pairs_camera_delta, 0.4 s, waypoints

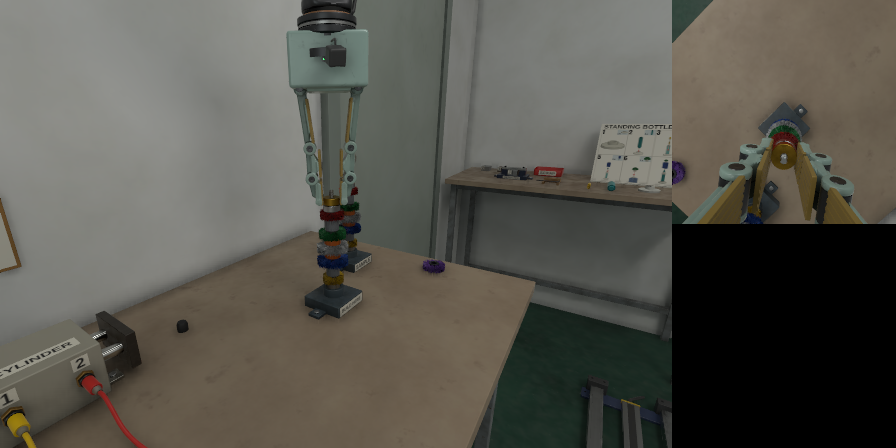R -8 -59 614, 2 95 30, -100 3 -2, 28. Camera 351, -2 -95 -30

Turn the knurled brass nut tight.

position x=+0 y=+0 z=+1 rotation rx=+0.9 ry=+35.5 rz=+11.5 grip=-28
